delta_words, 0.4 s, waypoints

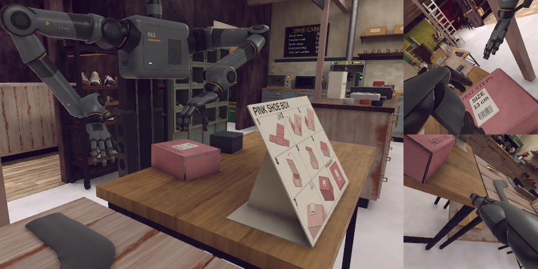R -349 295 954, 1 100 -1, 43 -1 -90, 28, tips 58 103 74, 33 142 97, 6 153 101, -22 144 97. L -29 173 959, -11 99 -7, 77 13 62, 94, tips 17 9 122, 29 -102 125, 6 -101 125, -17 -100 121. Base. Camera 1119, 0 20 98, 100 -1 0

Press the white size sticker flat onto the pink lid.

R right 0 ccw 1 open 1t499501500i500500500m500500500r500499501 L right 62 up 56 away 30 tipnear 2 cw 4 tipleft 2 open 2t500504499i500497499m500494500r500493500 B500500501
